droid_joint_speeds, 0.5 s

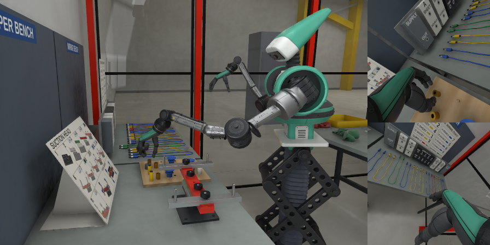R joints 18 55 38 114 63 -111 0, 377 -480 304, 0 0 -100, 100 0 0, 96, tips 15 -12 123, 21 106 124, 4 106 125, -13 107 122, -28 104 102. L joints 55 21 -41 67 31 -65 20, 665 162 51, 0 0 -100, -99 11 0, 30, tips 15 -25 124, 24 -69 125, 6 -69 125, -10 -40 66, -21 -39 60. Torso joints 311. Base. Camera 279 1348 463, 18 -96 -20, -98 -18 1

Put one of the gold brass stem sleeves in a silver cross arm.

[0.00, 0.00, 0.00, 0.00, 0.00, 0.00, 0.00, 0.00, 0.000, 0.000, 0.000, 0.000, 0.000, 0.000, 0.000, 0.000, 0.000, 0.000, 0.000, 0.000, 0.000, 0.000, 0.000, -0.03, -0.01, 0.00, -0.03, -0.01, 0.05, 0.00, 0.69, 0.000, 0.000, 0.000, 0.000, 0.000, 0.000, 0.000, 0.000, 0.000, 0.000, 0.000, 0.000, 0.000, 0.000, 0.000, 0.000, 0.000, 0.000, 0.000]
